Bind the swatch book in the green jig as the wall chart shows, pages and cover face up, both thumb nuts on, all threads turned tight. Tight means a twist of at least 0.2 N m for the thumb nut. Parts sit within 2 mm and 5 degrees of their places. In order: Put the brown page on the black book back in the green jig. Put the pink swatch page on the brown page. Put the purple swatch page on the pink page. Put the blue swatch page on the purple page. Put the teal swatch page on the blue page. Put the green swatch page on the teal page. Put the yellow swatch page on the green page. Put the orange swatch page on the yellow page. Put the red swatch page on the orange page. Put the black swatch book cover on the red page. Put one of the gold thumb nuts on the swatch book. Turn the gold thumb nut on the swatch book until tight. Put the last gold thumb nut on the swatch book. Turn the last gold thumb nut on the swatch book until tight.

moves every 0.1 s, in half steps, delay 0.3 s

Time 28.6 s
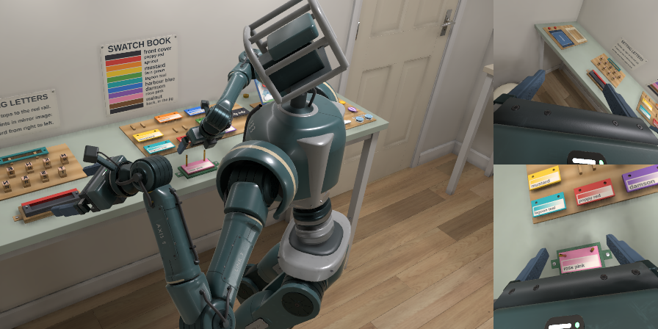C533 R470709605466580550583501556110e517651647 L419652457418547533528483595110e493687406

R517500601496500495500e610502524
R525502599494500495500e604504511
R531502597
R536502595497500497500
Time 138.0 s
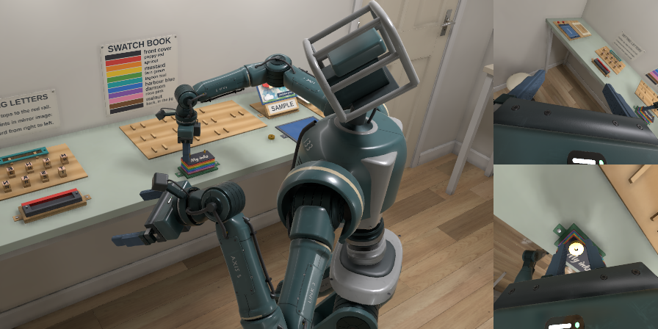C533 R464716597500600500488500599035e534645617 L453652438418547532527483595110e528686387

R500500500500396500500
R500500500500396500500
R500500500497394499500
R500500500497394499500
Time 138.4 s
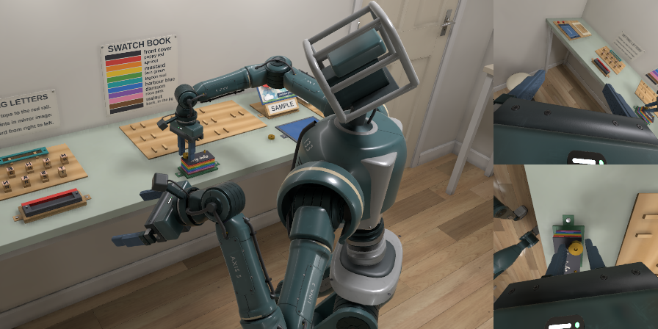C533 R464716597500600500420500560035e534646618 L453652438418547532527483595110e527686387

R500500500500396500500e500500500
R500500500500396500500
R499500498498396501500
R500500500497394499500
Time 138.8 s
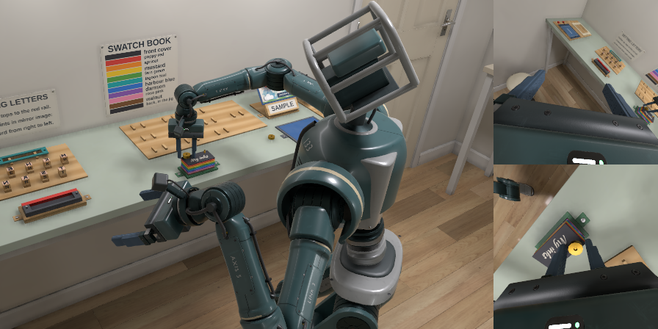C533 R464716597500600500401500484035e535648618 L452652438418547532527483595110e527686387

R500500500499394498500
R500500500500396500500
R500500500498396501500
R500500500498424501500e500496500
